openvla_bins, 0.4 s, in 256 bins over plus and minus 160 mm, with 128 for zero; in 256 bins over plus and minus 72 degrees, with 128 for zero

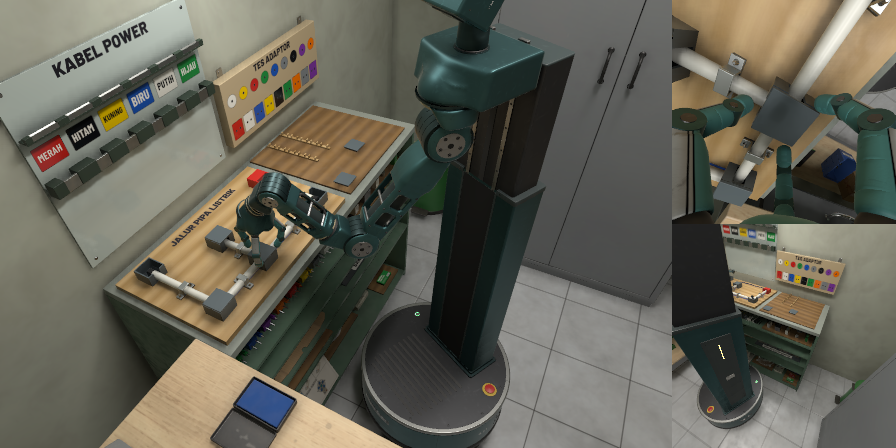R -198 66 1270, 2 72 70, 87 33 -36, 71, tips 0 -44 153, 38 22 153, -38 22 153. Base. Camera 1823, -6 -73 -68

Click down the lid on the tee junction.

128 122 122 127 130 125 125 128 128 128 128 128 128 128 128 128 128 128 128
